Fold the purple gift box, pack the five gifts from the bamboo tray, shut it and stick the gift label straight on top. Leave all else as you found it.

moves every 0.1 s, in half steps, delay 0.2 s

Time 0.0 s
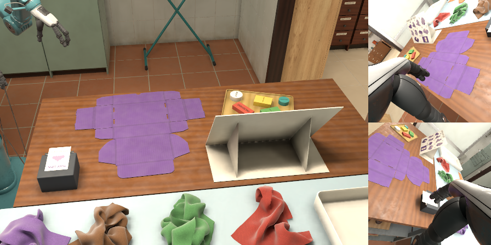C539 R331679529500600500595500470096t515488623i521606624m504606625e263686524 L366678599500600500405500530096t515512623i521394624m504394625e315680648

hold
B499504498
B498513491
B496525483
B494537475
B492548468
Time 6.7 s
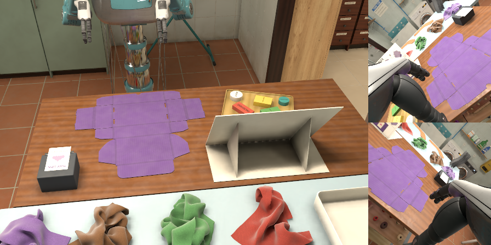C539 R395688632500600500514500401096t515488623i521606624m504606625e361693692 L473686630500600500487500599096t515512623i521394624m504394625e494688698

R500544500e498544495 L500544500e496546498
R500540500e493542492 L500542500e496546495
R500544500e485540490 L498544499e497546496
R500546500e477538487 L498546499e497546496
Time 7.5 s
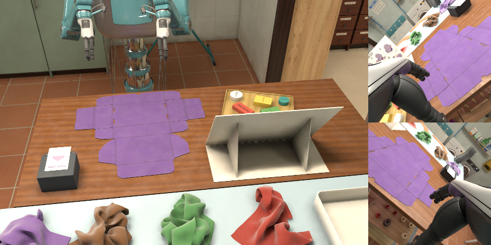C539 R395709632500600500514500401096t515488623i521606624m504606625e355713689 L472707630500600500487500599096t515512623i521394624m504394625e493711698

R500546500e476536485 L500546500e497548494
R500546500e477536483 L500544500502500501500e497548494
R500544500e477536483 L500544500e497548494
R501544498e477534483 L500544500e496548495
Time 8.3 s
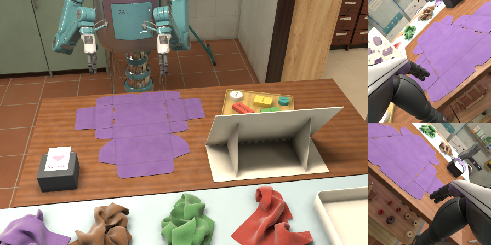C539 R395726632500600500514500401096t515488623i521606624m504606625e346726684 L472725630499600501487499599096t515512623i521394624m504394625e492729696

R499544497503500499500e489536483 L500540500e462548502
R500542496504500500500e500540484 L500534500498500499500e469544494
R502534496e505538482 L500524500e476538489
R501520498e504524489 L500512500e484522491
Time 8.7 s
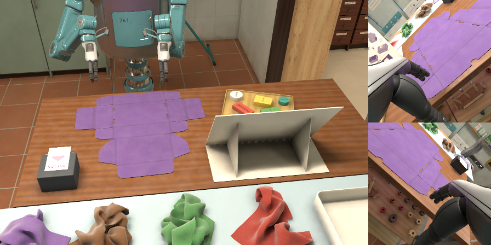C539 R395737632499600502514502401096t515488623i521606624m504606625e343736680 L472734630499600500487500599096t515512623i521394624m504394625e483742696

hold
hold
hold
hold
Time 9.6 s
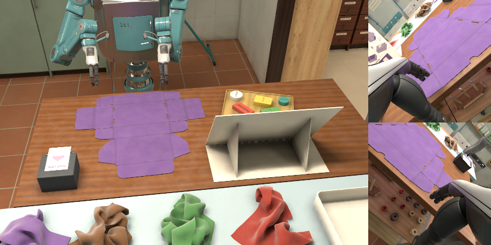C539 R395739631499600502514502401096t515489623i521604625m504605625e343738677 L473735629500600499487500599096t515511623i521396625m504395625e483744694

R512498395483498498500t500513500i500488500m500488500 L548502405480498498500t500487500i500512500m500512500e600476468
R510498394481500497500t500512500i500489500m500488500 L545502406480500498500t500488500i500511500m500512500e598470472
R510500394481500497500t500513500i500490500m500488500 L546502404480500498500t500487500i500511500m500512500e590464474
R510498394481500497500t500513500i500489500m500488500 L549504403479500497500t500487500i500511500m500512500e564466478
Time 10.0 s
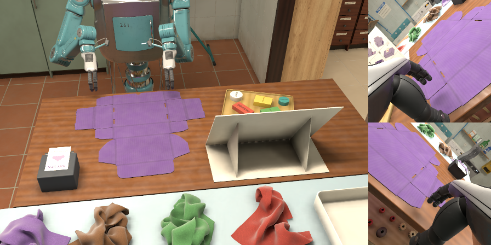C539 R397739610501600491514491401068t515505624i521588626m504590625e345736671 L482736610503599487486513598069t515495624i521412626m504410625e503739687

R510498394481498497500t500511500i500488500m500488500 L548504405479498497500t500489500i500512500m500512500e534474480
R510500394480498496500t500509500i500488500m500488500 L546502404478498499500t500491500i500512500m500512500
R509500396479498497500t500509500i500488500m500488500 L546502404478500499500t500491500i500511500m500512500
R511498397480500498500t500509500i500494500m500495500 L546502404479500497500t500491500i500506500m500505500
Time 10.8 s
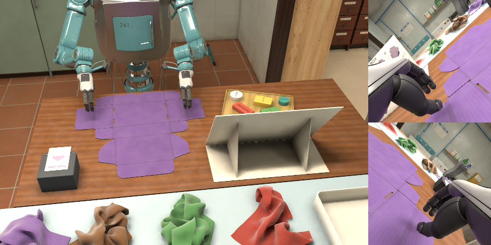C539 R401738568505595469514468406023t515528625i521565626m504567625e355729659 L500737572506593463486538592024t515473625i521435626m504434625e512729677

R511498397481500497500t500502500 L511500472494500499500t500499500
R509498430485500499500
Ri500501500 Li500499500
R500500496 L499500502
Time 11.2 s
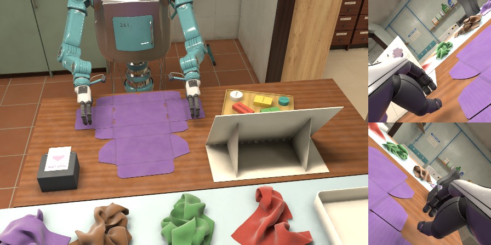C539 R403738543507589456514455412020t515529624i521564626m504565625e365720649 L506737558508589454486546588020t515471624i521436626m504436625e511723671

hold
hold
hold
R501528503 L497528501
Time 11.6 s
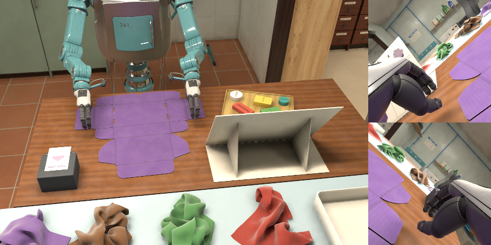C539 R404738542507589454514453413020t515529624i521564626m504564625e365720649 L506737558508588454486547587020t515471624i521436626m504436625e511724671

R502552505 L495552504
R502556508 L494556506e503516515
R504538509 L493538508e507512513
R506522517 L491522513
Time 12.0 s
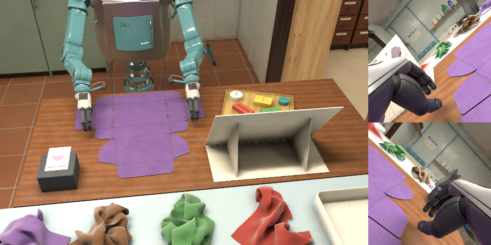C539 R404744542507589454514454413020t515529624i521564626m504564625e366723651 L506744559508589454486546587020t515471624i521436626m504436625e510726673

R506512526t500499500 L486512522
R500510541504502500500 L482508536504504500500
R492508555508504502500t500495501 L479508550509506500500t500504501
R486506567511506501500t500493502e466530536 L476506564512508502500
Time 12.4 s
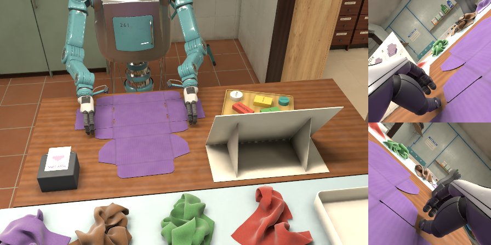C539 R405748547507588454514453413015t515534623i521564626m504564625e365727655 L503747562508588454486547587017t515467624i521436626m504436625e511729677

R480506574511506501500t500492502 L477506572515508501500t500507502
R479506575512506502500t500491502 L477506572515508501500
R479508575512506502500t500491502 L479508568515508501500t500508502
R480508574512508502500t499490502 L484508558t500508501
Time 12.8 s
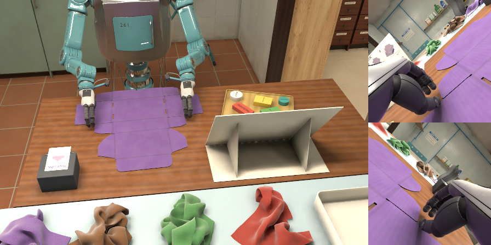C539 R402748561505591459511458410016t516533624i521564626m504564625e358734663 L499747576505592460491540591016t515467624i521436626m504436625e515734685

R481510572511506501500t499490502 L492508544t500509501
R486510559508504502500t499490502 L498508524t500509501
R491510545t499489502 Lt500510502
R495510525 L501508503
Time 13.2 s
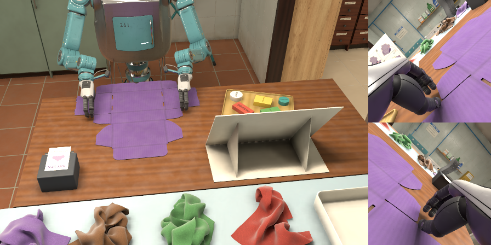C539 R398748575503593464507464407017t516532624i521564626m504564625e353738670 L496748586503593465493536593017t515468624i521436626m504436625e517737690

Rt499488502 Lt499510502
hold
Rt498487502
hold
R499510506t498486502 L502510505t499511502
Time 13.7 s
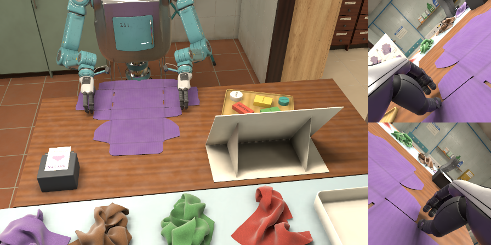C539 R398748579503594465507465407018t516532624i521564626m504564625e352739672 L496747587503594465493535593019t515469624i521436626m504436625e517737690

R499510515 L499508513
R498510517t498486501 L500508516t499511501
L500508512t499511501
R498510504
hold
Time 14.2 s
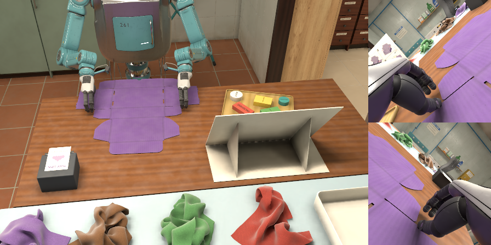C539 R397747582503594465507465407020t515530624i521564626m504564625e352739673 L496747589503594465493535593020t515471624i521436626m504436625e518737692

hold
R496476491506502494500t498481501i500506500m500506500 L500474500504506497500t499512501i500498500m500498500
R494446478508506486500t498474500i500512500m500512500 L498442504505512496500
R494446474510510478500t500478499i500516500m500516500 L493444517503522495500t500503500
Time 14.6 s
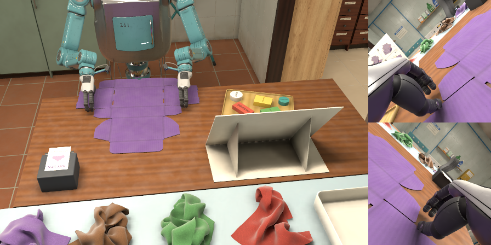C539 R397747582503594466506466406022t515527624i521565626m504565625e352739673 L496747589503594465493535594022t515472624i521435626m504436625e518737692

R494474478511514472500t501490499i500517500m500517500 L485476535504530493500t500494500
R494490481513514468500t501499500i500513500m500513500 L479496546505534491500t501491500
R494494481513514468500 L477500547508536490500
R496494482513516468500e511494488 L478502545508536490500t500496499
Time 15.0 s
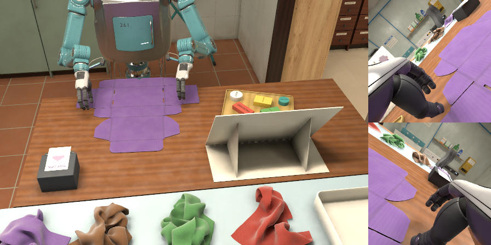C539 R397739577519594473492475404067t514503624i521585626m504585626e356736667 L493739595502595468514532594028t515476625i521434626m504434626e525733691

R496494482513516468500t501501500 L479502546507534492500
R496494482513514468500 L479502546505534491500
R496496482513514468500 L478500545506534489500
R494496481513516468500 L477502547508536490500
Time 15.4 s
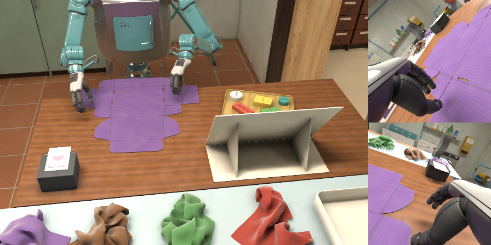C539 R397737573538590479477488404068t515505624i521588626m504588626e358735664 L488739605501596471540526588024t515472624i521434626m504434626e532731695

R494496483513516468500 L478502545507536492500
R495496484513514468500 L478502545507534492500
R496498482513514468500e503492490 L478502545508534490500
R496498482513516468500e492488489 L477500547508534490500
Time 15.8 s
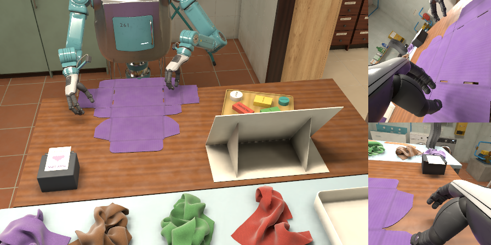C539 R396736570557581482465504406068t515505624i521588626m504588626e362734662 L484739615501597475562519576024t515472624i521434626m504434626e537728697

R495496484513516468500e496490491 L479500546505534491500
R497496485513516468500e505494491 L478502547505536491500
R498498483513514468500e502494492 L479502546508534490500
R498498483514514467500e495492493 L478502545508534490500
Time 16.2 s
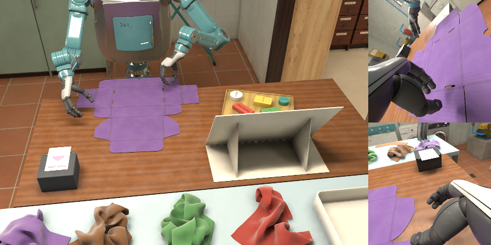C539 R396735566572567482458522412068t515505624i521588626m504588626e361732660 L479739625502598479580511558024t515472624i521434626m504434626e540725697

R495496484514516467500e497492494 L476506544507534492500
R497498485513516468500 L476528544504530493500
R499498486513514468500e503496495 L478550540504522493500
R497500485513514468500e494496494 L486552526505512496500
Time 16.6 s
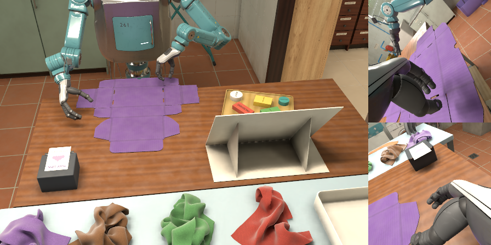C539 R396734562584550480456541420068t515505624i521588626m504588626e361731659 L474742634504598482592504538024t515472624i521434626m504434626e540724697

R495498484513516468500e496496495 L492540510
R501500482513516468500e497496496 L498532499
R508506482512514470500e499496497 L501528498500500500500
R524530481510510478500e508500498 L501516498
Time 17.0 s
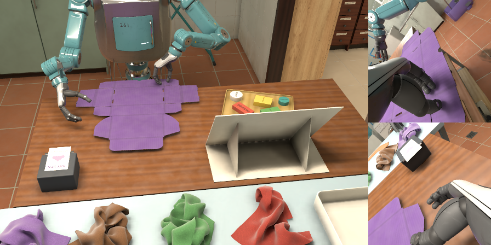C539 R396733559591532474460558429068t515505624i521588626m504588626e361730658 L472751638505598483594501533023t515472624i521434625m504434625e540727700

R545548481507506488500e510500499 Lm500499500
R565538490e505498498
R573516499e510500499
R577502506e513500498
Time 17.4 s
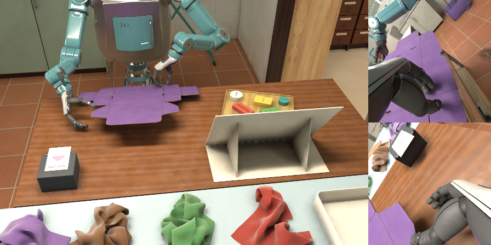C539 R405739555593523471463566434068t515505624i521588626m504588626e362729657 L472753638505598483594501533023t515472624i521434626m504434625e539727701

R579500507e510496494
R579498507e508490490 Lm500498501
R572500505e508488489 Lt500503500i500497500m500495501
R545502504e504492493 L501492498m500494501
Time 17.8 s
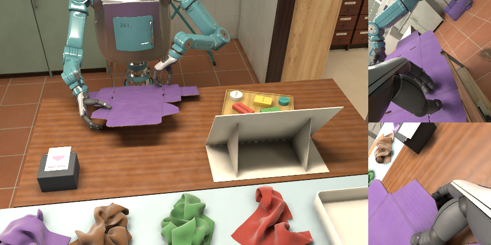C539 R419739556593523471463565434068t515505624i521588626m504588626e364729656 L472752638505598483594501533023t515472624i521434626m504434625e540728701

Re501496498 L499482497
R500500500 L497472496496500500500m499496501
L495466497492500498500m500499500
Ri500500499 L491460491482500495500m500502500
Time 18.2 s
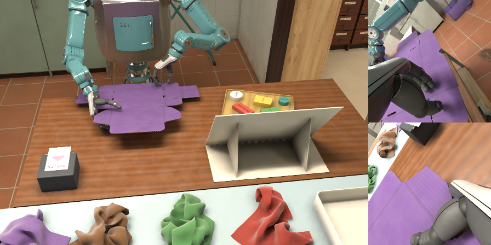C539 R427740557593523471463565434068t515505624i521588626m504588626e365727655 L472749637505598482594502533031t515475624i521431626m504429626e540727699

L484458480472502494500
L479472472464502491500
L477488467464502491500
L475500463464502491500
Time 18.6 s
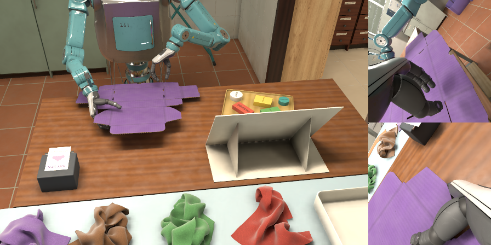C539 R427740557593523471463565434068t515505624i521588625m504588626e365727655 L469741633509593464595503532030t515475624i521431626m504430626e538726697

L475502463465502490500
L475504463465502490500
Ri500500501 L475504463464504491500
L476506461462504490500
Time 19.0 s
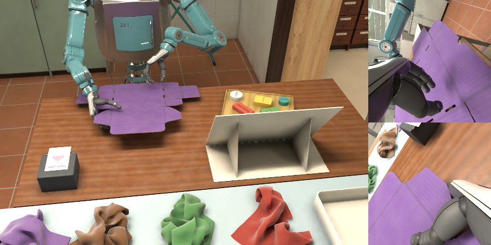C539 R427740557593523471463565434068t515505624i521588625m504588626e365727655 L464741624514580442595504530030t515475624i521431626m504431626e534730696

L476508464462502490500
L480520471465502490500
L485530478466504491500
L492524489478502495500
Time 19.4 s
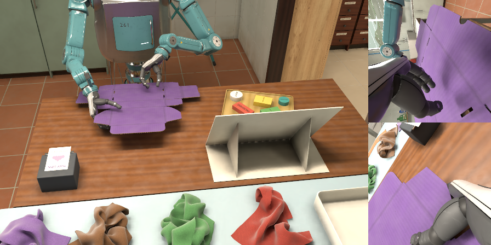C539 R427740557593523471463565434068t515505624i521588626m504588626e365727655 L460742616518561423596505526030t515475624i521431626m504431626e529735699

hold
L500500500
hold
Ri500500499
